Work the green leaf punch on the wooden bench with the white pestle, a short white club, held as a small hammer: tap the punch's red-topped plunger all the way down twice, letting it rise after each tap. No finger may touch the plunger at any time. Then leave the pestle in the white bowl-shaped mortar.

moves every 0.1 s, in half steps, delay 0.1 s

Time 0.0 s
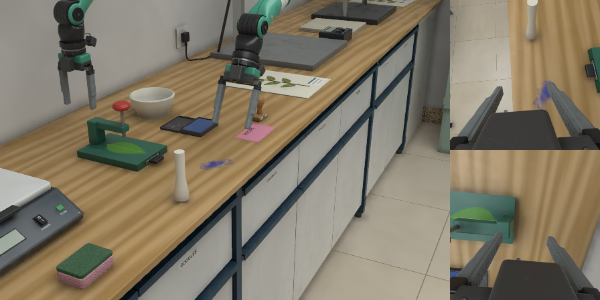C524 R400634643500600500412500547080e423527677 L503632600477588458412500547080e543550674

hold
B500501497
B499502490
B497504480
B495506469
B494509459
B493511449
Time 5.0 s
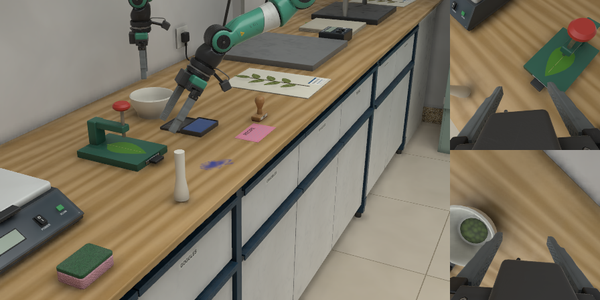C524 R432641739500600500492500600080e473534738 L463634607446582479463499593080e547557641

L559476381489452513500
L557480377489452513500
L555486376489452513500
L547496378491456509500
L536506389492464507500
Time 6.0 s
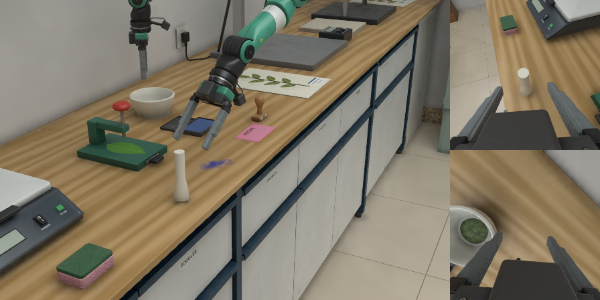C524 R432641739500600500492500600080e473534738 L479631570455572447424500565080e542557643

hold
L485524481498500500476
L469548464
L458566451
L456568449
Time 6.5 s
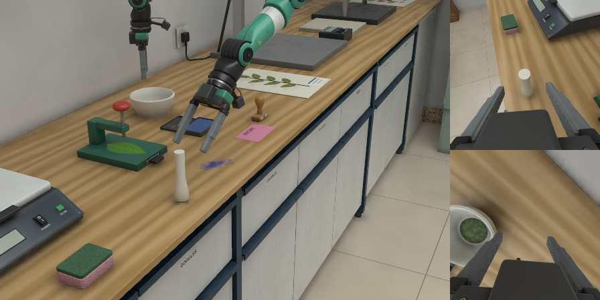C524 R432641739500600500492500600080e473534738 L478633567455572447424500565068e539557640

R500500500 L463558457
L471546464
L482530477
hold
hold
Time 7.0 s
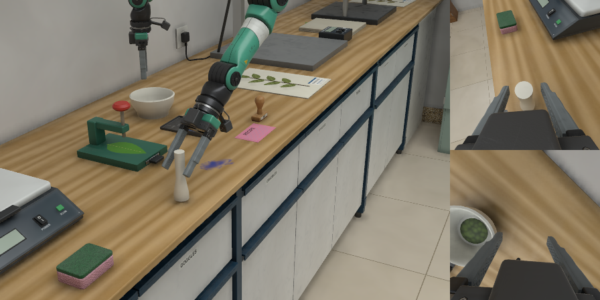C524 R432641739500600500492500600080e473535738 L471644559455571446424500565056e526556625

hold
hold
hold
L500500500502500500460
L500500500502500500460
L500500500500500500460
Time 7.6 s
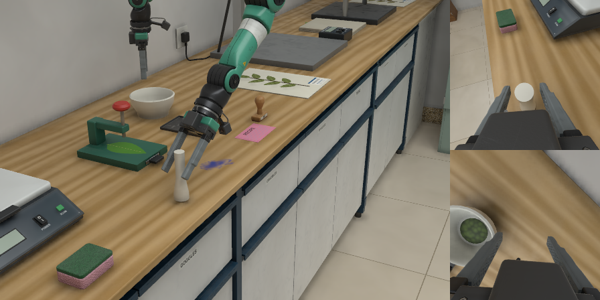C524 R432641739500600500492500600080e473535738 L470645558455572447424500565045e525556623

L500500500500500500462
hold
hold
L498486502
L496460504500502500500
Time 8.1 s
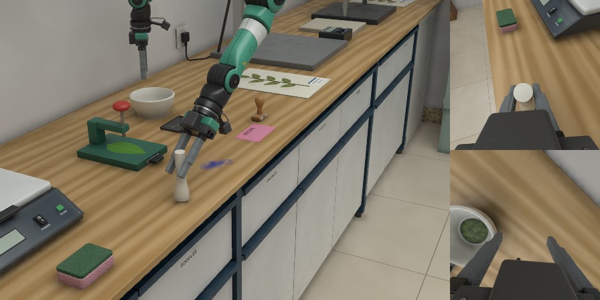C524 R432641739500600500492500600080e473535738 L470645558455572447424500565027e525556623

L489426515500504500500
L480394530500510500500
L468378551498516500500
L455374568498524502500
L442382585498530502500
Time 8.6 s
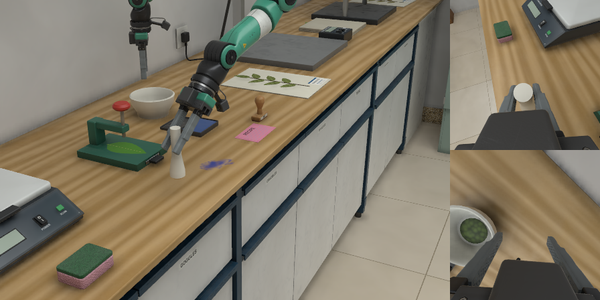C524 R432641739500600500492500600080e473535738 L467629563453573450427500568027e533557633

L433394597500534502500
L426408608500538502500
L420420616500542502500
L419430622498544504500
L419438630497546508500
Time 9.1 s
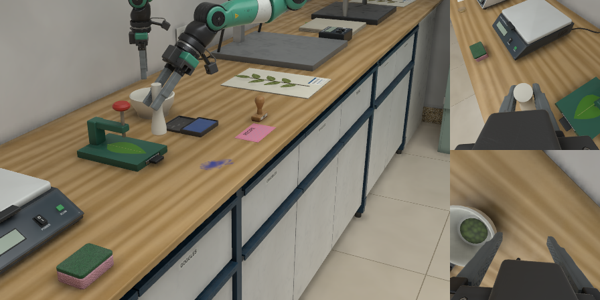C524 R432641739500600500492500600080e473535738 L455610582443572461444500583027e540557639

L422446634495548512500
L420454638495548514500
L418460638497548514500
L416470641497546510500
L420478632499542508500
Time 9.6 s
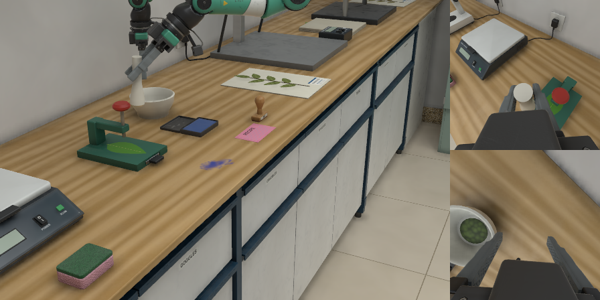C524 R432641739500600500492500600080e473535737 L440601608429567479472500596027e542557638

L428488616500536504500
L444494586500526504500
L466496553500516502500
hold
hold
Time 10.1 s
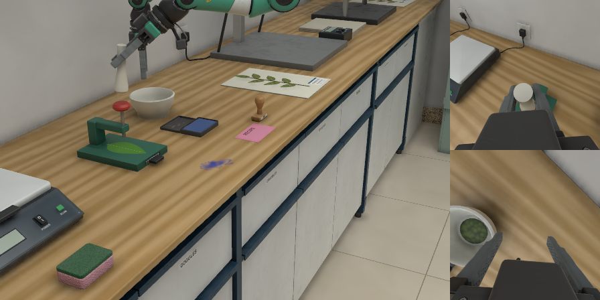C524 R432641739500600500492500600080e473535738 L428599626424565493491500600027e536557636

hold
hold
L490538499501500490500
L484578499503500480500
L488612499503500480500
L498620500
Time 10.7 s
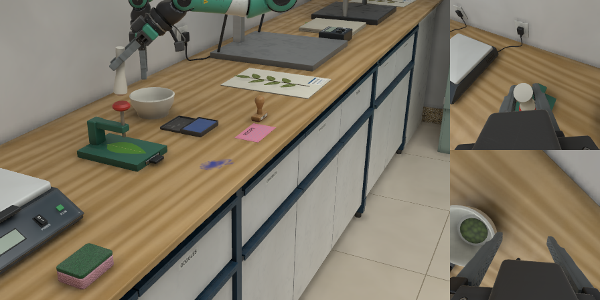C524 R432641739500600500492500600080e473535738 L427603627426567493491500600027e533557636

L506590500
L510552501
L508488501
L508442501
L512398501498500506500
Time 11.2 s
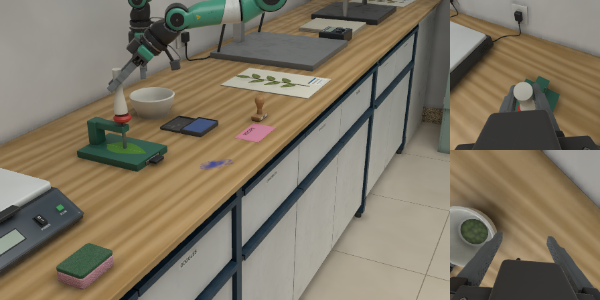C524 R432641739500600500492500600080e473535738 L425615627429570494491500600027e528557635

L514386501499500516500
L506446502499500510500
R500500500 L496524500502500494500
L492594499501500486500
L498620500
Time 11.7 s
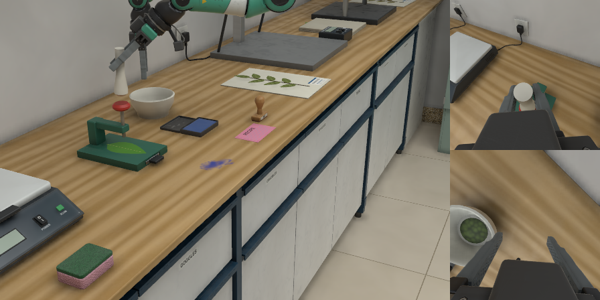C524 R432641739500600500492500600080e473535738 L427602627427568494491500600027e533557636

L506596500
L510556501
L506490500
L506444500
L510406501500500506500
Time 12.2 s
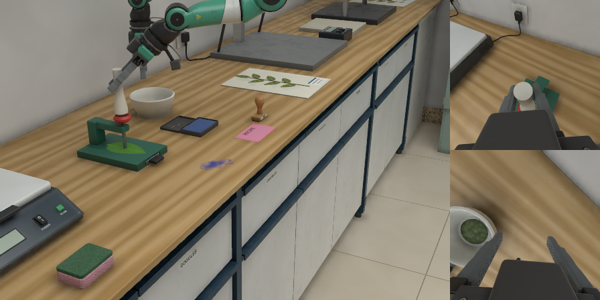C524 R432641739500600500492500600080e473535738 L425615627429570494491500600027e528557635

L514392501499500516500
L514418501499500520500
L510448501
hold
L500492500
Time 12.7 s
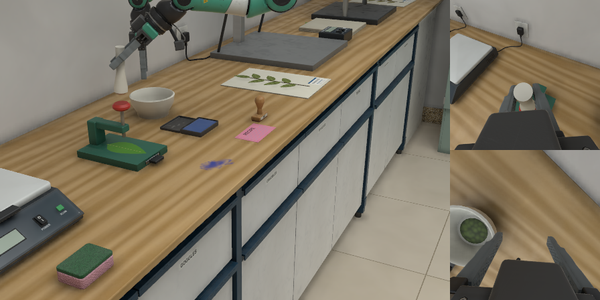C524 R432641739500600500492500600080e473535738 L428600627425566494491500600027e535558636

hold
hold
hold
B500499499
B497491490
B492477475
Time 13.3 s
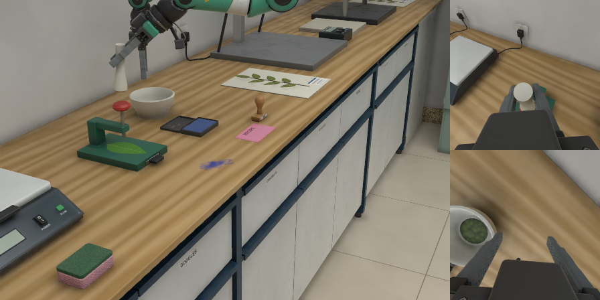C524 R432641739500600500492500600080e473535738 L428599627424565494492500600027e535557636

B486461457
B482450445
B480447441
B482451446
B486462459
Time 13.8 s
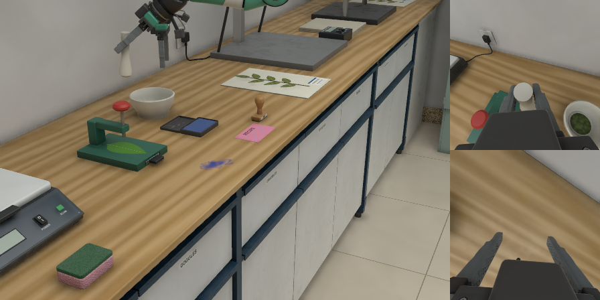C524 R448641776500600500508500600080e487535764 L426599666424565506507500600027e533557655

B493479476
hold
hold
hold
hold
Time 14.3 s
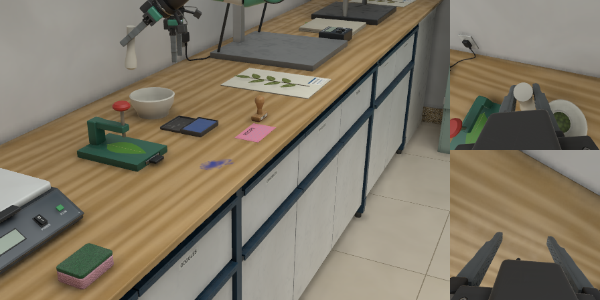C524 R456641788500600500514500599080e496535778 L427599679425565510514500599027e534557665

hold
hold
L502502504500502500500
L508512527500508496500
L516526557499516492500
L523548589497524486500
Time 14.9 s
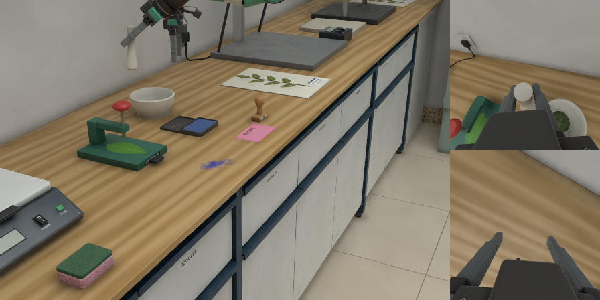C524 R456641788500600500514500599080e496535777 L428600681425566512515500599027e534557665

L528568604497528482500
L532584610497530484500
L536590610497532490500
L537586598500530496500
L534576584500526498500
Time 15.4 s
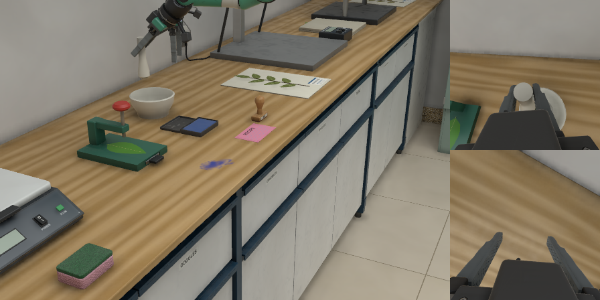C524 R456641788500600500514500599080e496535777 L433613701434572523533500594027e530557666

L524552556
hold
L505510512500504500500
hold
L500500500
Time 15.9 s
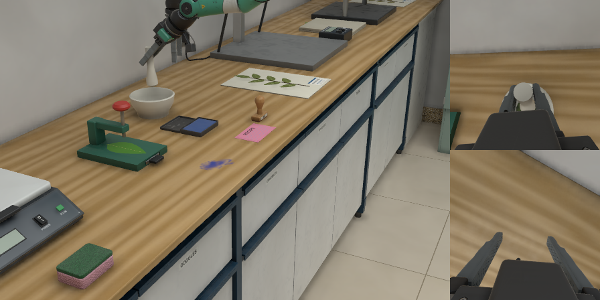C524 R456641788500600500514500599080e496535777 L437622710437572529542500591027e528557668

hold
L500512500
L500532500
L500558500
L500578498
L502584498
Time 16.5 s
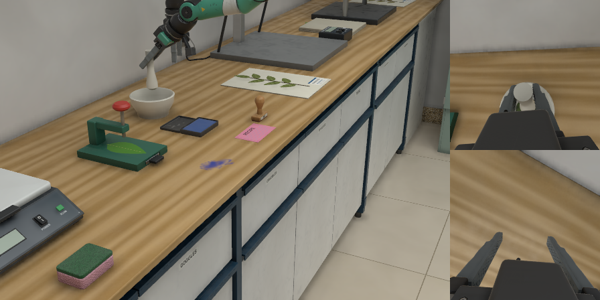C524 R456641788500600500514500599080e496535778 L437626710437572529542500591027e527557668

L502578498
L502562498
L502546500
L500530500
L500516500
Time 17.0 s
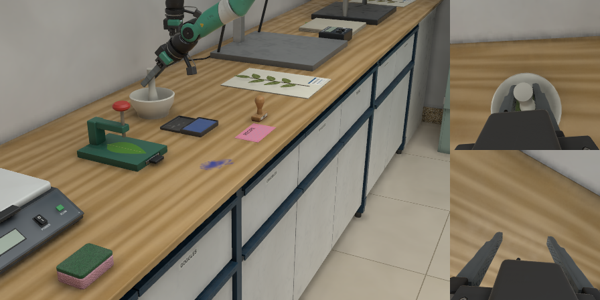C524 R456641788500600500514500599080e496535777 L437640710437572529542500591027e518555672

hold
hold
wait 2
L504504498500498500540
L504504498500498500540
L504502498500500500540
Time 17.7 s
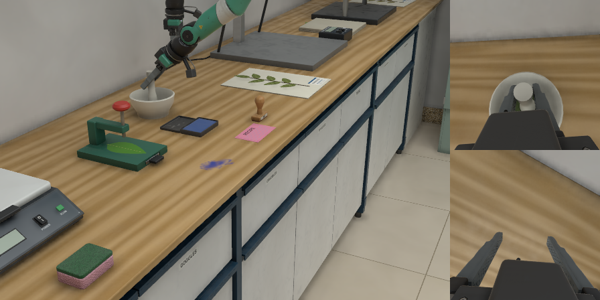C524 R456641788500600500514500599080e496535778 L436641710437572529542500591027e516555673

L502494500500500500540
L514482493500500500527
L529466486
L552440476502500502500
L568416469502500504500
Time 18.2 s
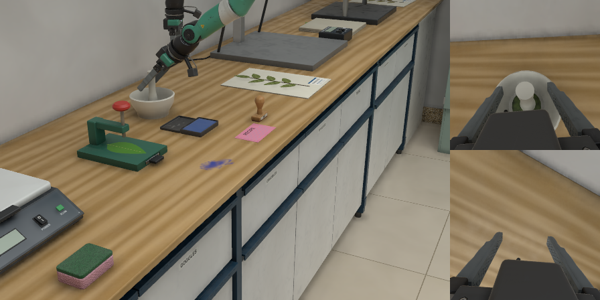C524 R456641788500600500514500599080e496535778 L438640709437572529541500591080e520556671

L578396464
L578388464502500504500
L572392467502500504500
L560406471502500504500
L541434481
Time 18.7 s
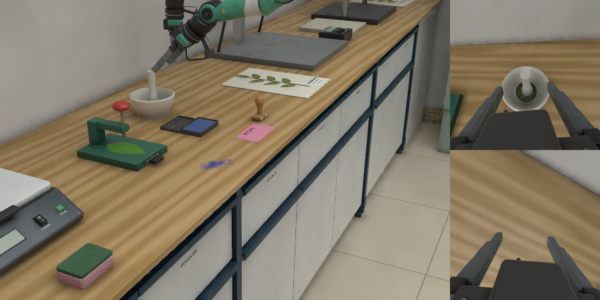C524 R456641788500600500514500599080e496535778 L452621703436571530541500591080e544557661

hold
L508486497500500502500
hold
hold
hold
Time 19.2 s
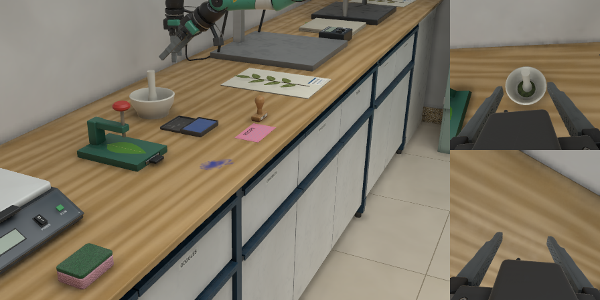C524 R456641788500600500514500599080e496535778 L457613700435570530541500591080e551555657

hold
hold
hold
hold
hold
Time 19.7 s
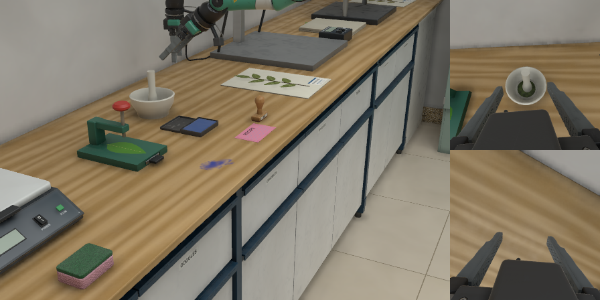C524 R456641788500600500514500599080e496535777 L457613700435569530541500591080e551555657

hold
hold
hold
hold
hold
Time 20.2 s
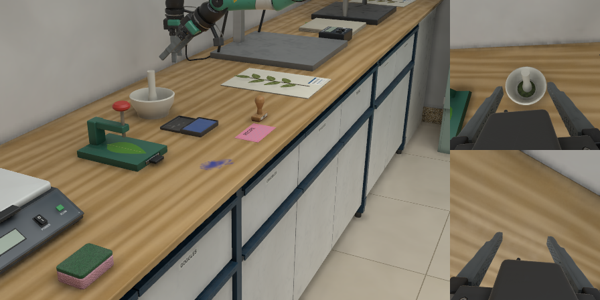C524 R456641788500600500514500599080e496535777 L457613700435569530541500591080e551555657

done
